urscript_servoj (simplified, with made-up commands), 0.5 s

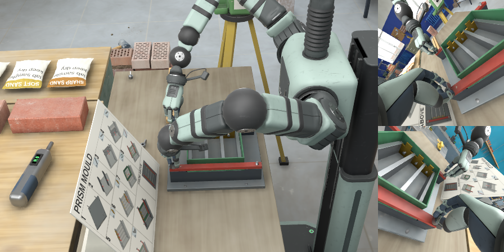R joints 137 25 21 116 -4 -14 -75, 446 -93 82, 1 0 -100, 31 95 1, 0, tips 8 41 99, 20 41 101, 5 50 104, -8 35 49. L joints 135 32 25 114 3 -21 -83, 451 113 88, 1 -1 -100, -23 97 -2, 9, tips 23 -26 104, 21 -55 107, 4 -41 101, -8 -35 47. Torso joints 721. Base. Camera 347 1166 1065, 4 -78 -63, -100 -1 -5
right: servoj([2.3839, 0.4292, 0.3593, 2.0326, -0.0772, -0.2413, -1.3017])
right: rq_move(255)
right: set_thumb([0.008, 0.041, 0.099])
right: set_index([0.020, 0.041, 0.101])
right: set_middle([0.005, 0.050, 0.104])
right: set_ring([-0.008, 0.035, 0.049])
left: servoj([2.3517, 0.5629, 0.4414, 1.9855, 0.0496, -0.3597, -1.4540])
left: rq_move(227)
left: set_thumb([0.023, -0.026, 0.104])
left: set_index([0.021, -0.055, 0.107])
left: set_middle([0.004, -0.041, 0.101])
left: set_ring([-0.008, -0.035, 0.047])
set_torso([0.721])
set_base([0.000, 0.000, 0.0000])

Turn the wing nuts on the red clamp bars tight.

right: servoj([2.3055, 0.3843, 0.3462, 1.8577, -0.1596, -0.5184, -1.5267])
right: set_thumb([0.009, 0.040, 0.100])
right: set_index([0.019, 0.042, 0.102])
right: set_middle([0.004, 0.049, 0.104])
left: servoj([2.4183, 0.5746, 0.4518, 2.0343, 0.0971, -0.2980, -1.3202])
left: rq_move(185)
left: set_thumb([0.014, -0.022, 0.104])
left: set_index([0.020, -0.058, 0.105])
left: set_middle([0.005, -0.055, 0.104])
left: set_ring([-0.008, -0.034, 0.054])
set_base([0.000, 0.000, 0.0007])
